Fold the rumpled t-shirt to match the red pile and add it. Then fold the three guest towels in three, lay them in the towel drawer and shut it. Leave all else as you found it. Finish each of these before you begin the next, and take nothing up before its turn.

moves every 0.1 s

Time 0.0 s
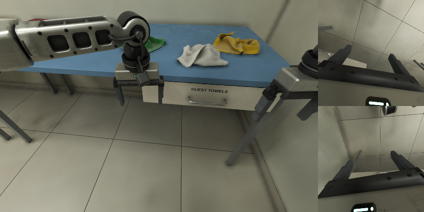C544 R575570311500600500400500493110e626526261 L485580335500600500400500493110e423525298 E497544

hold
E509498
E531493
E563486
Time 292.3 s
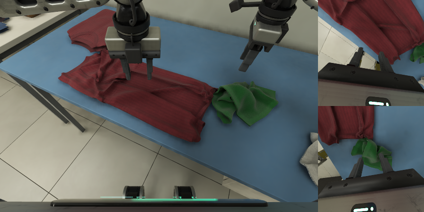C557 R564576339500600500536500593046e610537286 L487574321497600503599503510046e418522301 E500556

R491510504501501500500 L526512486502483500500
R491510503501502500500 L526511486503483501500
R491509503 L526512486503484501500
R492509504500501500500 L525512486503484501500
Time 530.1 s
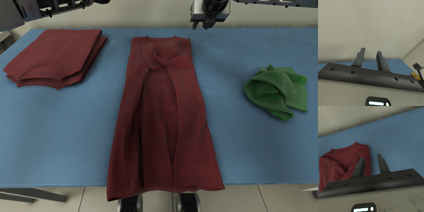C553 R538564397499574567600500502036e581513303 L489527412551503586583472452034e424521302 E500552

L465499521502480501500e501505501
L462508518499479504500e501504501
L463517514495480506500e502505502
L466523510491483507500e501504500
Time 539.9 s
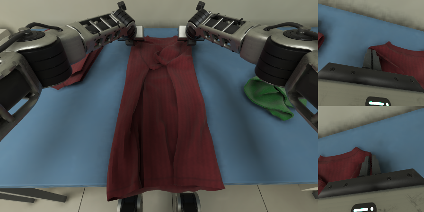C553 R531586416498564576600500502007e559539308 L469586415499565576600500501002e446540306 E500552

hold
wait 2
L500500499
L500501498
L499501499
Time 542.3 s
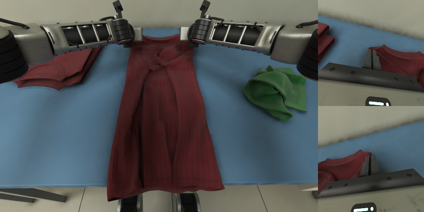C553 R531578409498548588600500502004e576535306 L469578407499549587600500502002e427536303 E500552

R501493492506500500500 L499492492506500500500
R502484484511500500500 L498484484511500500500
R502480481513500500500 L498480481513500500500
R501481482514500500500 L499481482514500500500
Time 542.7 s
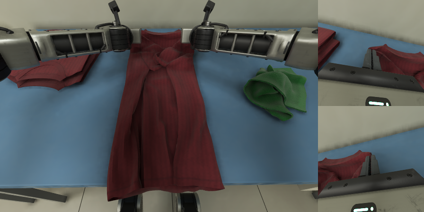C553 R532572402498534594600500502004e583535303 L469572401498534594600500502002e420536301 E500552

R501482482514500500500 L499482482514500499500
R501481481514500500500 L498480482514500499500
R502480481514500500500 L498480482514500500500
R502481481514500500500 L499481481514500500500
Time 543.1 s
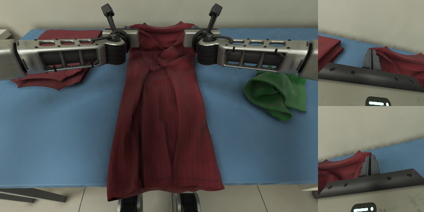C553 R533563393498513599600500502004e591538300 L468563392499513599600500501002e412539297 E500552

R501482480514500500500 L499481480514500500500
R500481479514500500500 L499481479514500500500
R501481479514500500500 L499482479514499500500
R501482478514500500500 L500482478514499500500e495503497
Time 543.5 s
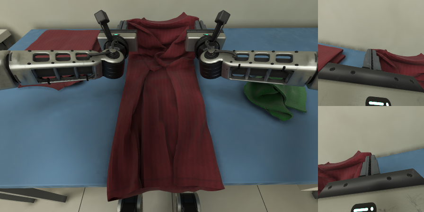C553 R533554384498491600600500503004e596541297 L468554383498492600600500502002e408541295 E500552

R500482478514500500500e506502496 L500482478514500500500
R500482478514501500500 L500481478514500500500
R501481478515501500500 L500481478514500500500
R501484479513500500500 L499483479514500500500
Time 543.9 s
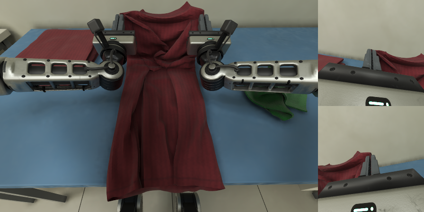C553 R534546374498470595600500502004e598542295 L468546372498471596600500502002e405542293 E500552

R500490487508500500500 L499490487509500500500
R500496496503500500500
hold
hold
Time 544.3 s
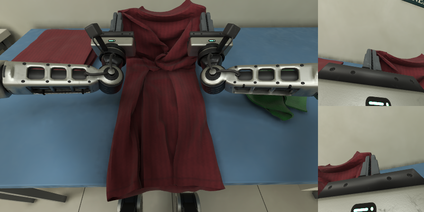C553 R534544372498466594600500502004e599543294 L468544370498466594600500501002e405543292 E500552

hold
hold
hold
hold
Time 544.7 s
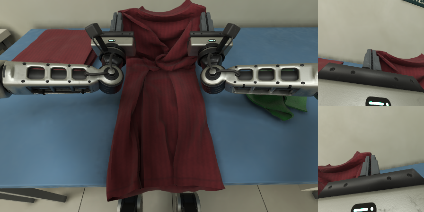C553 R534544372498466594600500502004e599542294 L468544370498466594600500501002e405543292 E500552

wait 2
L500499500
hold
B497500500
L500500500 B490500500
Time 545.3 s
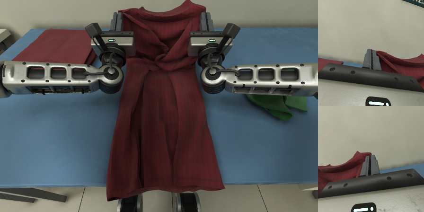C553 R534544372498466594600500502004e599542294 L468544370499466594600500501002e405542292 E500552

B479500500
B468500500
B458500501
B449500501
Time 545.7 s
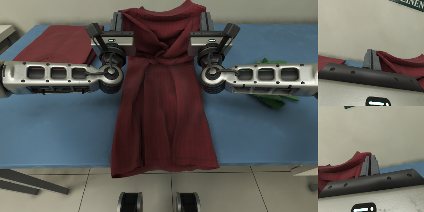C553 R534544372498466594600500502004e599542294 L468544370498466594600500502002e405543292 E500552

B443500500
B439500500
B437500501
B437500501
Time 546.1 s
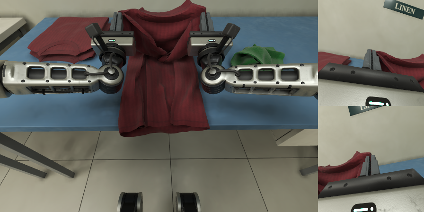C553 R534544372498466594600500502004e599542294 L468544370499466594600500501002e405543292 E500552

B439500500
B443500500
B449500501
B456500501
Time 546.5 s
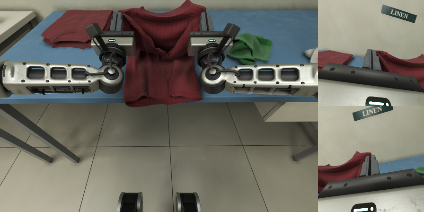C552 R534544372498466594600500502004e599543294 L468544370499466594600500501002e405543293 E500552

B466500500
B477500500
B488500500
hold
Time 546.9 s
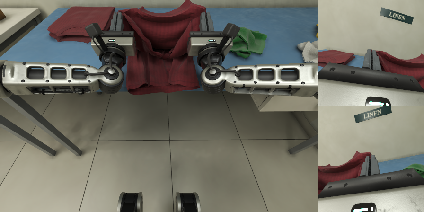C552 R534544372498466594600500502004e599543294 L468544370499466594600500501002e405543293 E500552

hold
hold
hold
hold
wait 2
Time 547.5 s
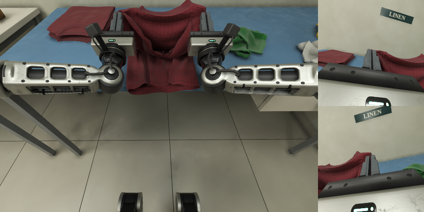C553 R534544372498466594600500502004e599542294 L468544370498466594600500501002e405543292 E500552

hold
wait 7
R501507491504500500500 L500507492504500500500
R501514482507500500500 L501514483507500500500
R501517479508501500500 L502518480508500500500
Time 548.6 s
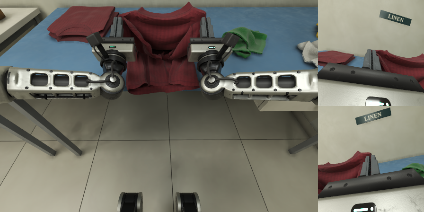C553 R534547368498461592600500502004e599545293 L468547367499461592600500501002e405546292 E500552

R502517480509501500500 L502517480509500500500
R502517480509501500500 L502517481509501500500
R501517480508501500500 L501517481509500500500
R501519480509500500500 L501519481509500500500
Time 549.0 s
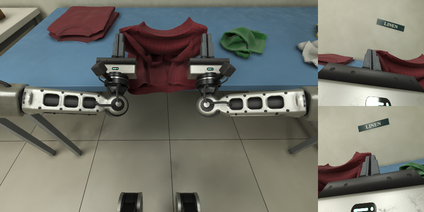C553 R535555359499450586600500501004e598553292 L469555358499449586600500501002e407553291 E500552

R501522481510500500500e492515499 L501522481510500500500e510516499
R501523481510500500500 L500523481510500500500
R501522482510500500500e491521495 L500522482510500500500e510522494
R501521484508500500500e493525491 L500521484508500500500e507525490
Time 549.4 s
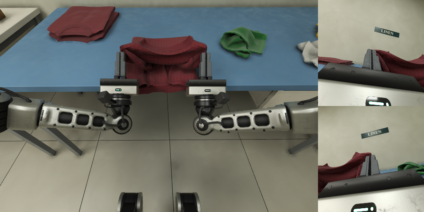C553 R535565350499437578600500501004e594561290 L470565350500437577600500501002e411561289 E500552

R500520487507500500500e494524489 L500520486506500500500e506524489
R500519488506500500500e494523488 L500519488506500500500e506523488
R501518489505500500500e495520489 L500518489505500500500e506521488
R501511493e497512493 L500511493503500500500
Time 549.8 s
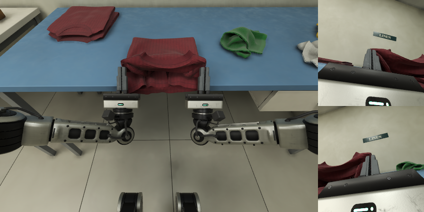C553 R536573345499430571600500502004e592571285 L470573344500430571600500501002e414571284 E500552

hold
L500500500
R500500500
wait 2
R500500501 L500499501
L500499502
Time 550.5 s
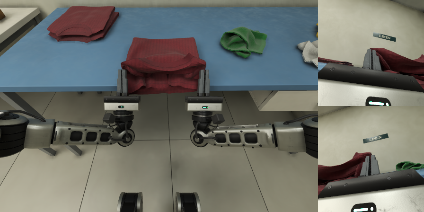C553 R536574344499430571600500502004e592571284 L470574344500429571600500501002e414572284 E500552

R500500501
hold
hold
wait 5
R500501497506501500500e495507497 L499500497506500500500e504507496
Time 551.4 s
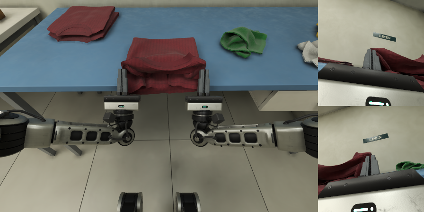C553 R536574344499430571600500502004e592571285 L470574344500429571600500501002e414572284 E500552

R501501494511501500500e491512495 L498501494511500499500e508513493
R502501494513500500500e490513494 L498502494512500499500e510514493
R501501494513500500500e490513494 L499501494513500500500e511513494
R501501493513500500500e489513495 L499501493513500500500e511512495
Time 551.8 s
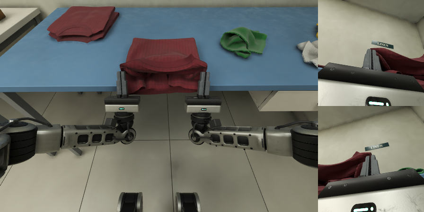C553 R536575342500418557600500501004e587577282 L469574341499417556600500501002e419578281 E500552

R501501493513500500500e487512496 L499501493513500500500e513511495
R502503494515500500500e482512497 L498502494515500500500e519511496
R502505494516500500500e476512499 L498505494517500500500e525511498
R502505494516501500500e475510501 L498506493516500499500e527509499
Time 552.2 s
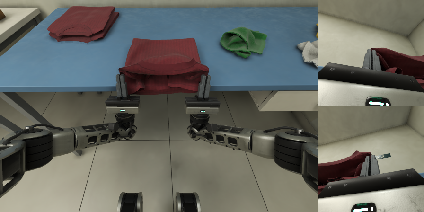C553 R537576339500407536600500501004e579583281 L469576338500407536600500501002e427583280 E500552

R501503493515500500500e473513496 L499503493515500499500e528512495
R501504495511500500500e476515491 L499503495511499500500e524514490
Re487509493 L499504498e513508493
Le503502498
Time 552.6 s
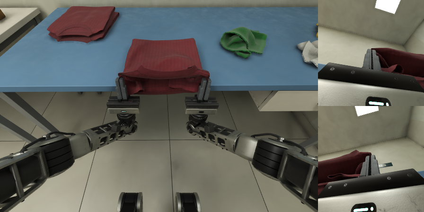C553 R538578337500402521600500501004e570587278 L468578336500402521600500501002e436587277 E500552

hold
hold
hold
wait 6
R501514496498500500500 L499513496497500500500
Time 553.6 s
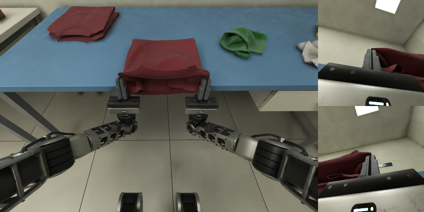C553 R538577337500402521600500501004e570587278 L468577336500402521600500501002e436587277 E500552

R501525492495500500500e490512487 L499524493495500500500e509512486
R500518494e493510488 L499518494496500500500
L500506498
hold
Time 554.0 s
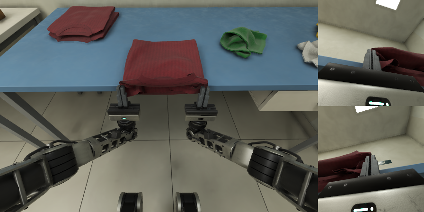C553 R538584335500403525600500501004e568591275 L468584334500403526600500501002e439591273 E500552

hold
hold
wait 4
R500501500499500500510 L500500500500500500510
R500501500499500500506 L500500500500500500507
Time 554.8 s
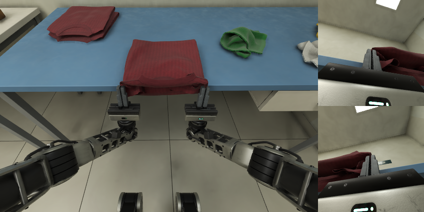C553 R538584335500403526600500501014e568591275 L468584334500403526600500501012e439590273 E500552

hold
R500500500500500500497
hold
R500500500500500500504
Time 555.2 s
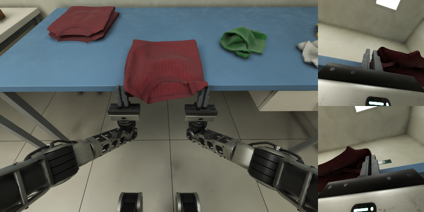C553 R538584335500403526600500501005e568591274 L468584334500403526600500501008e439590273 E500552

R500500500500500500512 L500500500500500500510
hold
hold
hold
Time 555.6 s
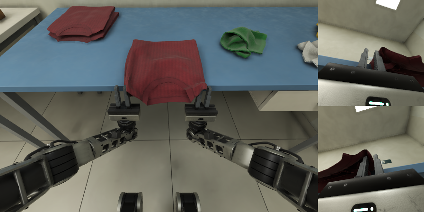C553 R538584335500403526600500501017e568591274 L468584334500403526600500501018e439590273 E500552

R500500500500500500509 L500500500500500500508
hold
hold
R501501498498500500500 L498502497498500500500
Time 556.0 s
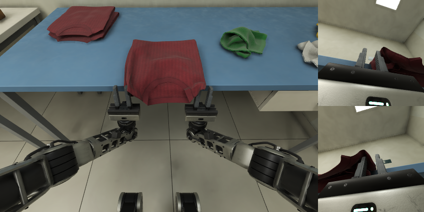C553 R538584335500403526600500501026e568591274 L468584334500403526600500501026e439590273 E500552

R503503493494500500500e515506484 L496504493494500500500
R505504489492500500500e521508477 L495504490491500500500
R506505489491500500500 L495504489491500500500
R505504486490500500500 L495503485490500500500
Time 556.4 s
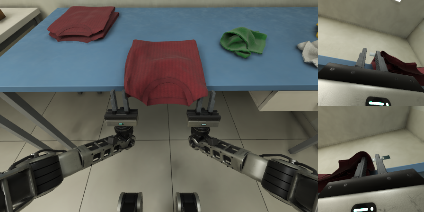C553 R540586331500407537600500501026e576593266 L466586330499407537600500501026e429593267 E500552

R504501480489500500500 L495501480489500500500
R504498476488500500500 L495499477488500500500
R505498476487500500500 L495498476488500500500
R505499476487500500500 L495498475488501500500
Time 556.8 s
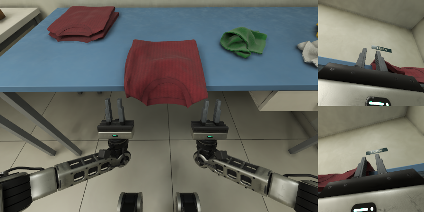C553 R542586321499416554600500501026e590593254 L464586321499416554600500501026e416593255 E500552

R504499475488500500500 L496499476488501500500
R503499482492500500500 L497499482491500501500
R501499493
R500500499499500500500 L500500499
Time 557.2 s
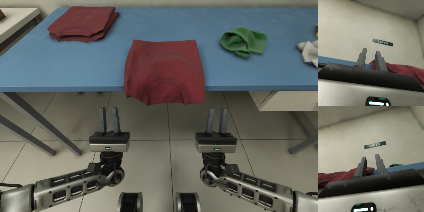C553 R543585314499423564600500501026e597591247 L463585313500424565600500501026e408591248 E500552

hold
hold
hold
hold
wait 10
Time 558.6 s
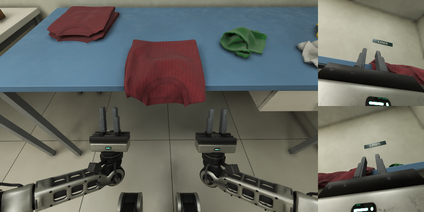C553 R543585314499424564600500501026e597591247 L463585313500423564600500501026e408591248 E500552

R506484509496500500500 L495484509495500500500
R512468518491500500500 L490469518490500500500
R515463520490500500500 L489464521489500500500
R515465520490500500500 L489464521490500500500
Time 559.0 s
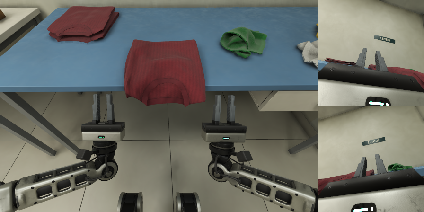C553 R547576319499429571600500501026e605585246 L460576318499430571600500501026e401586248 E500552

R514465520489500500500e524476503 L489464520490500500500
R514465521489500500500 L489466520489500500500
R512472525487500500500 L493473524487500500500e486483508
R508481528485500500500 L497481528485500500500
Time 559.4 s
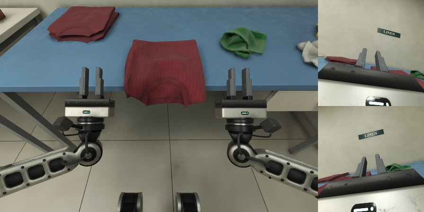C553 R553560331499445583600500501026e614575248 L455560329499445584600500501026e393578250 E500552

R507484529484500500500 L498484530484500500500
R507484529484500501500 L497484530484500500500
R507485529484500501500 L498484529484500501500
R508485529483500500500 L498485529483500501500
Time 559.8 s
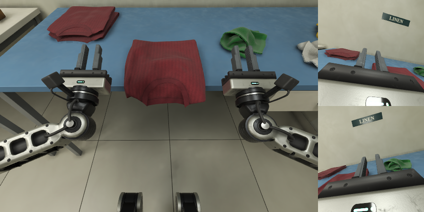C553 R556553344499467594600500501026e617569253 L454552343499467594600500501026e391574256 E500552

R508485529483500500500 L498485529483500500500
R507485528483500500500 L498485528483500500500
R507485528483500500500 L498485528483500500500
R507486526485500500500 L498486526485500500500
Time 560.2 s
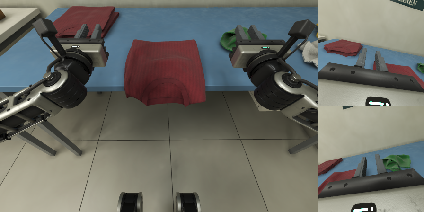C553 R559545356499491600600500501026e619561262 L453545355499491600600500501026e392567266 E500552

R504492516490500501500 L499492516490500500500
hold
hold
hold
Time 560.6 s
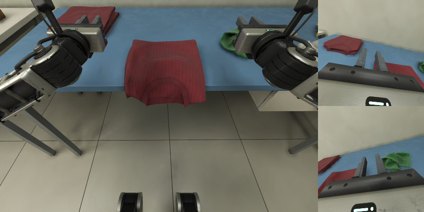C553 R560543360499500600600500501026e618558265 L452543359499500600600500501026e393564271 E500552

hold
hold
R502502499494503501500 L502501502494500500500
R505504498487505502500 L503502504488500500500
R505505497485506503500 L503502504486500500500
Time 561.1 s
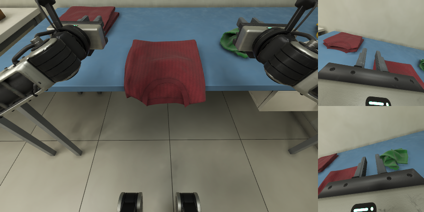C553 R561544360502507600600501498026e618557267 L453543360499506600600500501026e394562273 E500552

R505505497484506503500 L503503504485500500500
R505505497484506503500 L503503504485500500500
R505505497485506503500 L504502504485500500500
R505505496485506503500 L504502503485500500500
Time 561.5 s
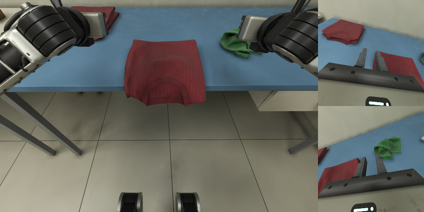C553 R563546359510530595599504488026e615554273 L454545362499529596600500501026e397557280 E500552

R505505496484506502500 L503502503486500500500
R505504496484506502500 L503502503486500500500
R504504496485506503500 L503502503485500500500
R504504495485507503500 L503502502485500500500
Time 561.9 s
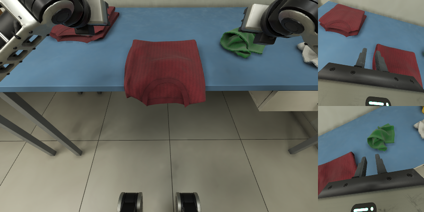C553 R565549357517555582597503477026e611551280 L456546364499552586600500501026e401552286 E500552

R505504495485507503500 L503502502486500500500
R505504495485506503500 L503502502486500500500
R504504495486505503500e494488511 L503501502487500500500
R502502497491503501500e497490507 L502500501492500500500
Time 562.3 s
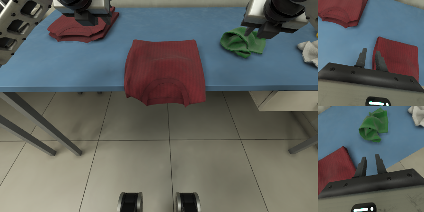C553 R567550354522573565595501468026e608548286 L457546364499569572600500501026e406547292 E500552

L501500500497500500500
L500500500
hold
R500500499500501501507 L500500500
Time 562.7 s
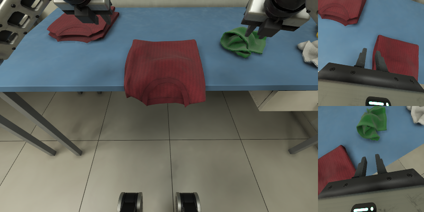C553 R567550354522574563594500467026e607547286 L457546364499571570600500501026e407547293 E500552

R502501495498507504500e502495500 L500500497498501500500
R505503491495513507507e502490501 L500500494496501500503
R506503489494515508500e501489502 L500500492496501500500
R505504488494514508507e503490500 L501501492496501501500
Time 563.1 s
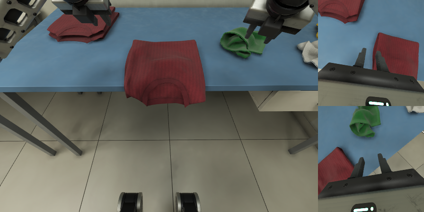C553 R569551351525580555588505452040e608544287 L458547362500574567600500500029e407546293 E500552

R505504488494515508500e504490499 L501500492496501501500
R505503488494515508507e502490500 L501500492495501500503
R505503488494515508500e504490498 L500501493495501500500
R505504488494515508507e505488497 L500501493495501500500
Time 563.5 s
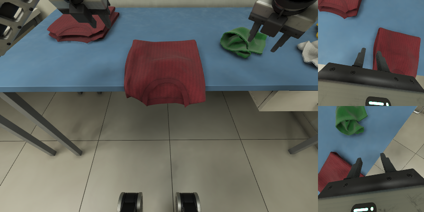C553 R572553345526588541573510433054e609539286 L458547359501579562600500498032e407545293 E500552

R505503488495515508500e507488495 L501500492496501500500e497493500
R505502488495515509507e506489495 L501500492496501500500e497493500
R504502488494514509500e506490495 L500500492495501501500e497492500
R504503488494514508507e505492495 L500501492495501500504e497491500
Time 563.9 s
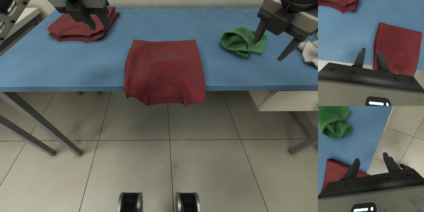C553 R574554340522594527555512417068e612534284 L458547355502583556600501496032e406542293 E500552

R504503488494515508500e505494495 L500500492495501500500e496492499
R503503488494515508507e505495494 L501500492495502500505e498493500
R504503489494515508500e505496494 L501500492496501500500e498492500
R503503489494514508507e506496491 L500501492496501501500e498493500
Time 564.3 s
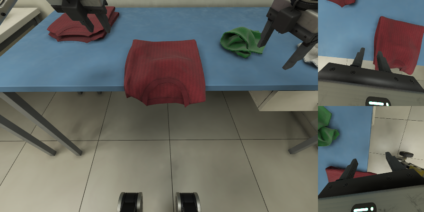C553 R575556335515598514532509406082e615532281 L459547352503586551600500495037e405539293 E500552

R503502488494514508500e508494491 L500500492495501501500e497494499
R503502488494515508507e508493490 L501500492495501500503e497493499
R503502489495515509500e508493489 L501501493495501500500e497492499
R503502490495514508500e508493489 L500500493496501500500e497492499
